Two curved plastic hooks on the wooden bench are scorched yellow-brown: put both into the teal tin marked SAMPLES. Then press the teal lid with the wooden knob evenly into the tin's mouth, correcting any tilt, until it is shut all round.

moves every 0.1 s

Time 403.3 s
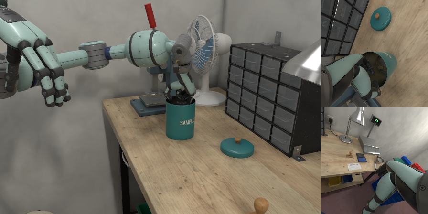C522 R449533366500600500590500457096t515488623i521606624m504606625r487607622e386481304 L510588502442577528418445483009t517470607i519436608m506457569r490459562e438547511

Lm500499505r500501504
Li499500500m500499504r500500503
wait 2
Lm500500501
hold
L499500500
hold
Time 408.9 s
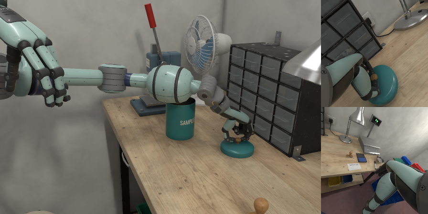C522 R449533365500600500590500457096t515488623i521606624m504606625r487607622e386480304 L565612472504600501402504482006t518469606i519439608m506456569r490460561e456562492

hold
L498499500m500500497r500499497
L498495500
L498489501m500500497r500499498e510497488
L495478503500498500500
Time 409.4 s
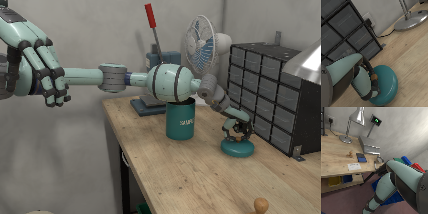C522 R450534366500600500590500457096t515488623i521606624m504606625r487607622e386481304 L565610472504600501402504482006t518469606i519439608m506456565r490458557e456561492

L490467506500497499500
L487458508500495499500m500499499r500499499
L486453509500494500500
L483453511500494501500
L479455513500494500500
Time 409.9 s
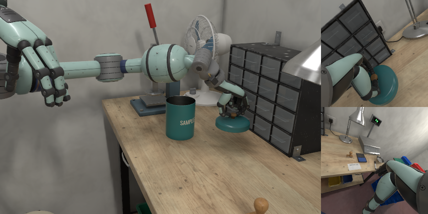C522 R449533366500600500590500457096t515488623i521606624m504606625r487607622e386481304 L558588476504600501404504473007t518469606i519439608m506455563r490457556e453554498

L473460517499494500500
L468466521499493500500
L463474525500493500500
L459482527500494501500
L457489527500494501500
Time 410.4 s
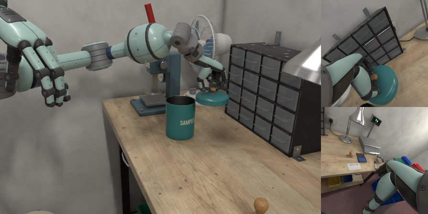C522 R449533366500600500590500457096t515488623i521606624m504606625r487607622e386481304 L540572487504600502408504461007t518469606i519439608m506455563r490457556e439547510

L457493528500494500500
L458500528500494500500
L461506526499495501500e474492513
L470511519499496501500
L481512512
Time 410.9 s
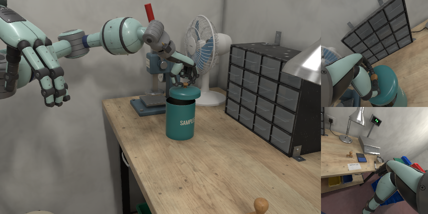C522 R449533366500600500590500457096t515488623i521606624m504606625r487607622e386481304 L520573499504600502412504452007t518469606i519439608m506455563r490457556e418539521

L490510506500499501500
hold
hold
hold
hold
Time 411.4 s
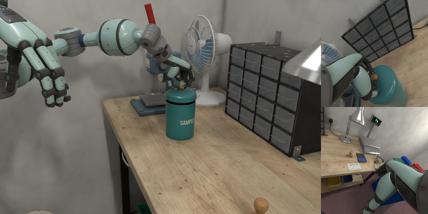C522 R449533365500600500590500457096t515488623i521606624m504606625r487607622e386481304 L518576501503600502413504451007t518469606i519439608m506455563r490457556e415538521

hold
L499500502
L499502502
L498504502
L498505502
L499506501
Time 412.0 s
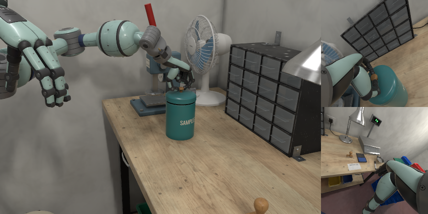C522 R449533365500600500590500457096t515488623i521606624m504606625r487607622e386481304 L518578501503600502413504451007t518469606i519439608m506455563r490457556e415538521

L499507501
L498507500
L498507501
L499507501
L499507501
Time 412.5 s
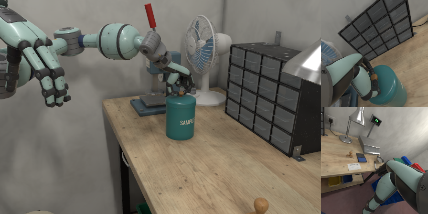C522 R449533365500600500590500457096t515488623i521606624m504606625r487607622e386481304 L518582501503600502413504451007t518469606i519439608m506455563r490457556e414537521

L498508501
hold
L499507502
hold
Lt500493498
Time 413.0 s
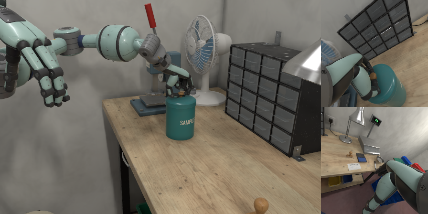C522 R449533365500600500590500457096t515488623i521606624m504606625r487607622e386481304 L518584501504600502413504451005t518468605i519441607m506455563r490457556e414537522

hold
L499503502
hold
L499504502
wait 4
L499503502
L499501502
hold
Lt500497499i501505498
L499500502t500500499i500501500
Lt500501500i500499500
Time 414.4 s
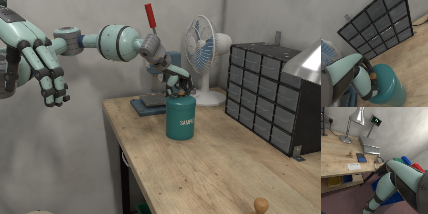C522 R449533365500600500590500457096t515488623i521606624m504606625r487607622e386481304 L517583501503600502413504451005t518468606i519440608m506455563r490457556e414537522

Lt500501500
Lt500501500i500499500
Lt500502500i500499500
Lt499506501i499495500m500500501
Lt499509502i498489500m500501505r500502505
L499499501t498510501i497488500m500500506r500501505
Lt498510501i499494500m500500506r500500506
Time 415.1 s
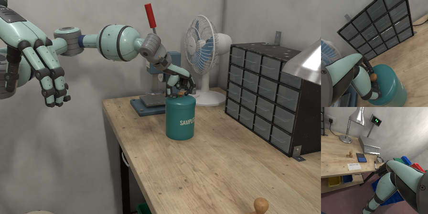C522 R449533365500600500590500457096t515488623i521606624m504606625r487607622e386481304 L518583501503600502413504451019t517476606i517429608m506456568r490459560e414537521

Lt498508500i499500500m500500506r500501506
Li500502500
Lt500503500
Lt501501500m500500501r500500501
hold
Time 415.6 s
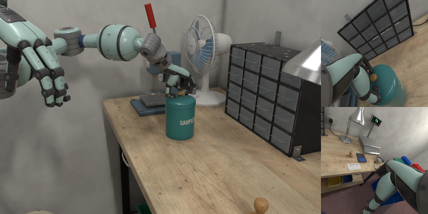C522 R449533365500600500590500457096t515488623i521606624m504606625r487607622e386481304 L518583501503600502413504451024t516482606i517429608m506456573r490460566e414537521

Lt501500500
Lt501499500
L499499501t502499500
L499499501t502498500
Lt500498500
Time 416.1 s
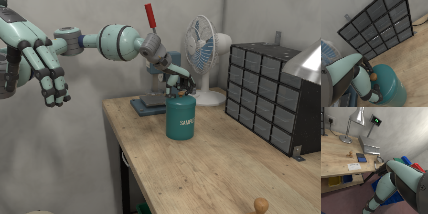C522 R449533365500600500590500457096t515488623i521606624m504606625r487607622e386481304 L518583501503600502413503451023t518480606i517429608m506456574r490460566e414537521

L499502500t499497500
L498504501t499497500
L498503501
hold
Lt499499501
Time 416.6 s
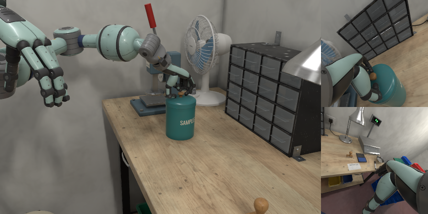C522 R449533365500600500590500457096t515488623i521606624m504606625r487607622e386481304 L517583501503600502413504451020t517478605i517429608m506456574r490460566e414537521

hold
Lt499498502
L500498502
L500490503
L498479501t499504500i499496500
L493469498t499507500i499494500
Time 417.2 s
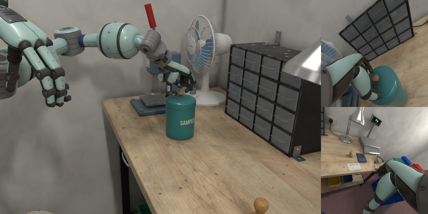C522 R450534366500600500590500457096t515488623i521606624m504606625r487607622e386481304 L518579501503600502413503451020t516477607i517428608m506456574r490460566e414537521

L484466494
L475469490t500503500
L469473487
L467474487t501501499
L474480490500500500500
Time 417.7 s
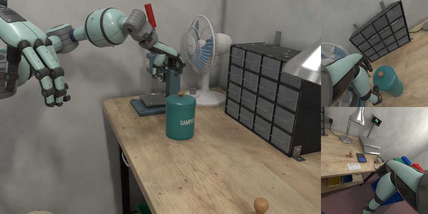C522 R449533366500600500590500457096t515488623i521606624m504606625r487607622e386481304 L505563495504600502413504451028t516483607i516423608m506456574r490460566e408535523

L487491496
hold
L500500501
hold
hold
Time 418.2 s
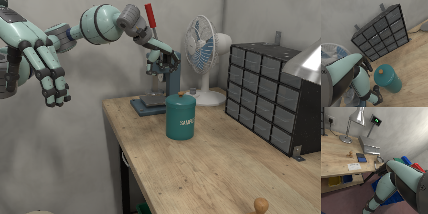C522 R450534366500600500590500457096t515488623i521606624m504606625r487607622e386481304 L502561494503600502413504451029t517483607i516423608m506456574r490460566e406535523

hold
hold
hold
hold
hold
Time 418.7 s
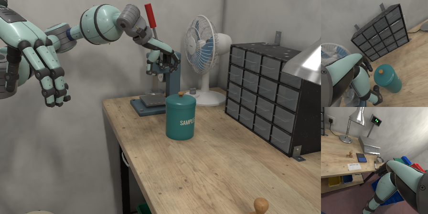C522 R449533366500600500590500457096t515488623i521606624m504606625r487607622e386481304 L502561494503600502413504451029t517483607i516423608m506456574r490460566e406535523

hold
hold
hold
hold
hold
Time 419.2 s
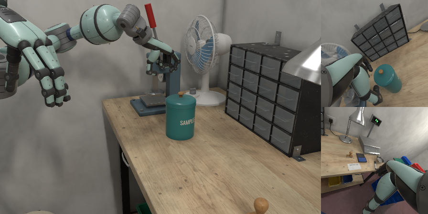C522 R449533366500600500590500457096t515488623i521606624m504606625r487607622e386481304 L502561494503600502413504451029t517483607i516423608m506456574r490460566e406535523

done
